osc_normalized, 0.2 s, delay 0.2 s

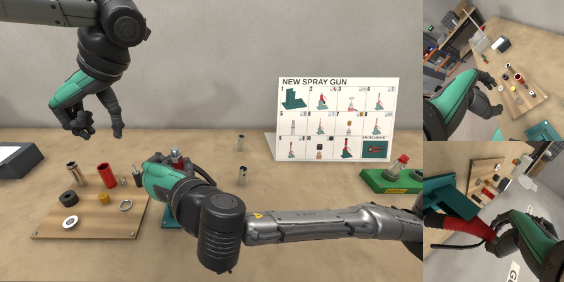R 498 79 931, 98 -5 -19, 0 97 -23, 28, tips 16 24 124, 24 70 125, 7 65 125, -10 43 55, -22 42 51. L 511 221 1004, 0 0 -100, -9 -100 0, 46, tips 15 -16 124, 24 -77 125, 6 -77 125, -10 -40 66, -22 -39 60. Base. Head 0 22. Camera 202 0 1208, 81 0 -59, 0 -100 0

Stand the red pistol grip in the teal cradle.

[-0.002, 0.000, -0.050, 0.000, 0.000, 0.000, 0.71, 0.000, 0.000, 0.000, 0.000, 0.000, 0.000, 0.000, 0.000, 0.000, 0.000, 0.000, 0.000, 0.000, 0.000, 0.000, 0.000, 0.000, 0.000, 0.000, 0.000, 0.000, 0.04, 0.000, 0.000, 0.000, 0.000, 0.000, 0.000, 0.000, 0.000, 0.000, 0.000, 0.000, 0.000, 0.000, 0.000, 0.000, 0.000, 0.000, 0.000, 0.000, 0.000]
